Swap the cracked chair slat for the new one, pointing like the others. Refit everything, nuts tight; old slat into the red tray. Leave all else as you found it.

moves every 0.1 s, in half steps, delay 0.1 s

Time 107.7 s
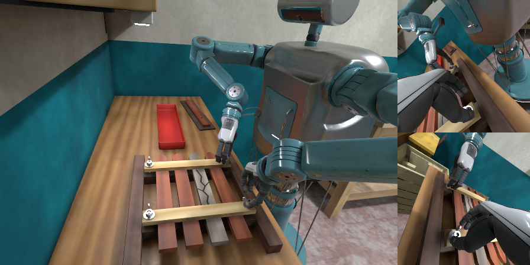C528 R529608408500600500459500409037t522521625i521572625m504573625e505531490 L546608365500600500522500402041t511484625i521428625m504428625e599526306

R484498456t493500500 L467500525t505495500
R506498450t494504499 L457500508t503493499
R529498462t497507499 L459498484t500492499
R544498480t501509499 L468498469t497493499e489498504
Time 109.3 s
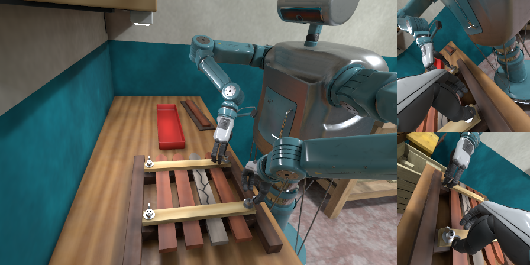C528 R527608408500600500459500409037t516521624i521572625m504573625e505531490 L546608364500600500522500402037t515479624i521428625m504428625e602526306

R523502512 L480502472
R520504509 L472504475
L478502484
R504502502
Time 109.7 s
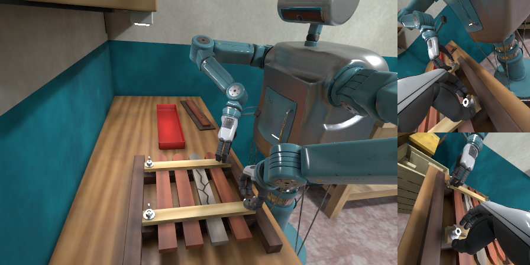C528 R531608410500600500459500409037t516521624i521572625m504573625e505532490 L543608359500600500522500402037t515479624i521428625m504428625e600526306

L500500500
hold
R500500500
hold
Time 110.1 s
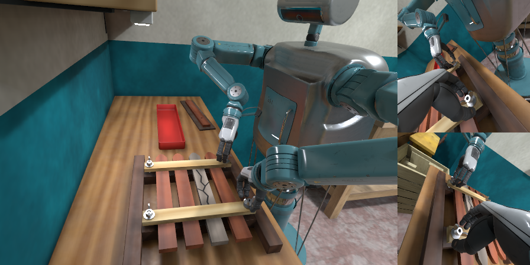C528 R532608410500600500459500409037t516521624i521572625m504573625e505532490 L542608358500600500522500402037t515479624i521428625m504428625e600526306

Rt499505500i500495500m500495500 Lt500495500i500505500m500505500
Rt499511500i500489500m500489500 Lt500489500i500511500m500511500
Rt500511500i500488500m500488500 Lt500488500i500512500m500512500
Rt500511500i500489500m500489500 Lt500489500i500511500m500511500
Rt500503500i500495500m500495500 Lt500497500i500505500m500505500
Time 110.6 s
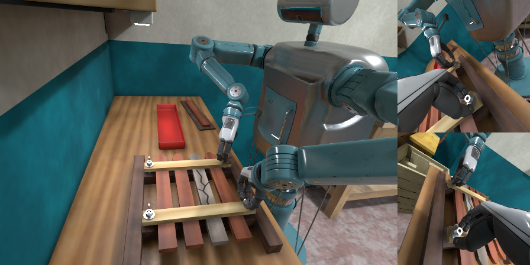C528 R532608410500600500459500409020t515529624i521564626m504564625e505532490 L542608358500600500522500402020t515471624i521436626m504436625e600526306

Rt500503500i500499500m500497500 Lt500497500i500501500m500503500
R500500500t500501499i500497498m500500499 Lt500498499i500503499m500500499
Rt501505498i500494498m500499499 Lt501494498i500506498m500501499
Rt501509497i499492497m500498498 Lt501491497i499508497m500502499
